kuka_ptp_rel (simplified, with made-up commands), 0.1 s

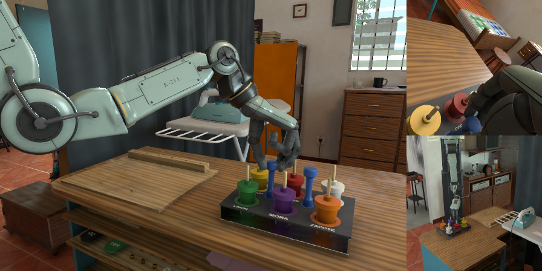R joints -5 13 97 -18 -77 27, 664 4 133, 1 -2 -100, 91 -41 2, 18, tips 19 37 148, 31 74 150, 8 74 149, -14 51 67. Torso joints 710. Base. Camera 251 -484 349, 42 87 -23, 90 -44 -1

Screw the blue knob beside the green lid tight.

PTP_REL {A1 -1.51, A2 1.49, A3 -2.11, A4 -3.95, A5 -3.41, A6 7.86}
GRIP(3.4)
